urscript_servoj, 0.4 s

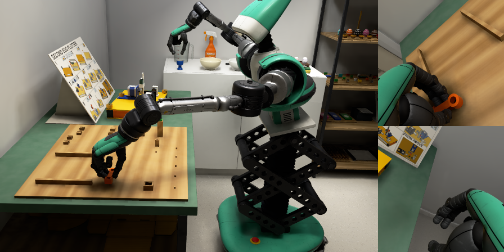R joints 145 73 -92 125 -94 95 -119, 462 -259 1053, 0 0 -100, 98 -20 0, 26, tips 15 26 124, 23 67 126, 6 67 125, -10 41 66, -22 39 60. L joints 111 62 -92 35 110 -62 -36, 629 621 886, 1 0 -100, -100 7 -1, 7, tips 15 -35 124, 23 -57 125, 6 -57 125, -10 -40 61, -21 -39 55. Torso joints 140. Base. Camera 447 1470 1378, -3 -92 -38, -100 2 3
servoj([2.5250, 1.2771, -1.6125, 2.1843, -1.6334, 1.6641, -2.0782]) # right
rq_move(187) # right
set_thumb([0.015, 0.026, 0.124]) # right
set_index([0.023, 0.067, 0.126]) # right
set_middle([0.006, 0.067, 0.125]) # right
set_ring([-0.010, 0.041, 0.066]) # right
set_little([-0.022, 0.039, 0.060]) # right
servoj([1.9367, 1.0838, -1.6038, 0.6058, 1.9171, -1.0874, -0.6292]) # left
rq_move(236) # left
set_thumb([0.015, -0.035, 0.124]) # left
set_index([0.023, -0.057, 0.125]) # left
set_middle([0.006, -0.057, 0.125]) # left
set_ring([-0.010, -0.040, 0.061]) # left
set_little([-0.021, -0.039, 0.055]) # left
set_torso([0.140])
set_base([0.000, 0.000, 0.0000])

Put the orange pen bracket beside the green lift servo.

rq_move(186) # right
set_little([-0.021, 0.039, 0.060]) # right
servoj([1.9617, 1.0784, -1.5990, 0.5994, 1.8983, -1.1129, -0.6216]) # left
rq_move(255) # left
set_thumb([0.016, -0.048, 0.120]) # left
set_index([0.022, -0.051, 0.123]) # left
set_middle([0.006, -0.050, 0.122]) # left
set_ring([-0.010, -0.040, 0.058]) # left
set_little([-0.021, -0.040, 0.053]) # left
